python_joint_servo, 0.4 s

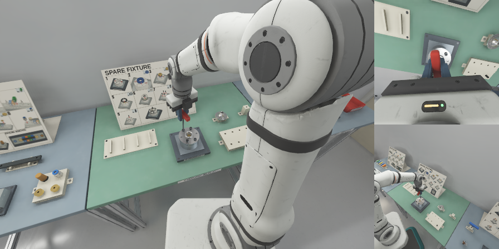R joints -23 8 116 0 56 -11, 447 167 1020, 0 0 -100, 56 -83 0, 17. Torso joints 462. Camera 1 150 1489, 65 0 -76, 0 -100 0
arm.servo_j([-0.405, 0.147, 2.026, 0.005, 0.970, -0.193])
arm.gripper.move(0.017)
torso.move(0.462)

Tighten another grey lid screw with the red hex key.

arm.servo_j([-0.403, 0.150, 2.025, 0.002, 0.972, 0.717])
arm.gripper.move(0.000)
